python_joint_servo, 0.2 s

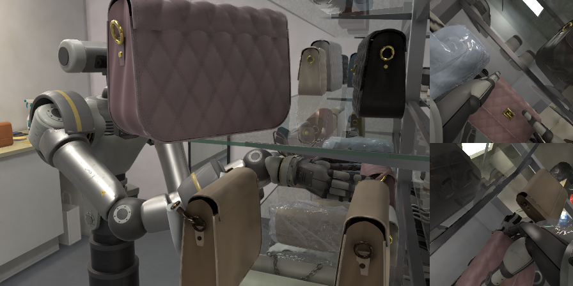R joints 61 2 -42 78 -15 -47 136, 767 65 123, 68 73 -5, 73 -68 -4, 81, tips 13 -11 103, 18 92 103, 4 92 104, -11 92 101, -24 88 86. L joints 34 -16 13 104 -164 40 -124, 702 142 103, 75 -67 4, -66 -75 -8, 27, tips 47 -87 63, 22 -122 80, 3 -131 83, -15 -123 81, -34 -104 71. Torso joints 285. Camera 1035 -716 339, -62 76 -19, 78 63 0
right.servo_j([1.057, 0.042, -0.730, 1.354, -0.260, -0.812, 2.377])
right.gripper.move(0.081)
right.move_thumb(0.013, -0.011, 0.103)
right.move_index(0.018, 0.092, 0.103)
right.move_middle(0.004, 0.092, 0.104)
right.move_ring(-0.011, 0.092, 0.101)
right.move_little(-0.024, 0.088, 0.086)
left.servo_j([0.600, -0.288, 0.228, 1.822, -2.870, 0.697, -2.169])
left.gripper.move(0.027)
left.move_thumb(0.047, -0.087, 0.063)
left.move_index(0.022, -0.122, 0.080)
left.move_middle(0.003, -0.131, 0.083)
left.move_ring(-0.015, -0.123, 0.081)
left.move_little(-0.034, -0.104, 0.071)
torso.move(0.285)

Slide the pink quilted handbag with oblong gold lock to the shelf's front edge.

right.servo_j([1.057, 0.038, -0.734, 1.356, -0.256, -0.810, 2.376])
right.gripper.move(0.076)
right.move_thumb(0.013, -0.010, 0.103)
right.move_index(0.018, 0.090, 0.104)
right.move_middle(0.003, 0.090, 0.105)
right.move_ring(-0.010, 0.090, 0.102)
left.servo_j([0.601, -0.285, 0.220, 1.817, -2.861, 0.698, -2.167])
left.gripper.move(0.025)
left.move_thumb(0.047, -0.087, 0.062)
left.move_index(0.023, -0.121, 0.081)
left.move_middle(0.004, -0.130, 0.084)
left.move_ring(-0.015, -0.121, 0.082)
left.move_little(-0.033, -0.101, 0.073)
